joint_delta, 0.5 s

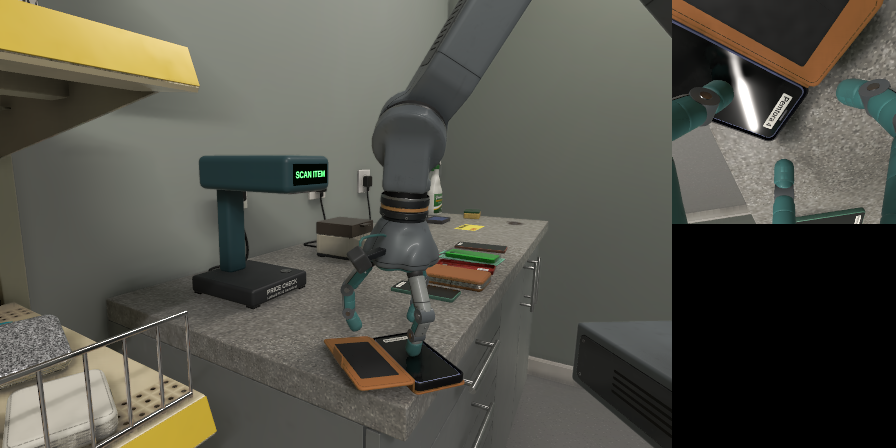R joints -72 32 117 -17 32 55, 216 421 29, 9 3 -100, 95 28 9, 84, tips 0 -49 146, 44 25 147, -44 25 147. Torso joints 523. Camera -279 528 248, 99 -6 -16, -6 -100 0

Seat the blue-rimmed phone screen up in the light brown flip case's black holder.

R498514503487478527501t500497502i500500500m500500500 T499
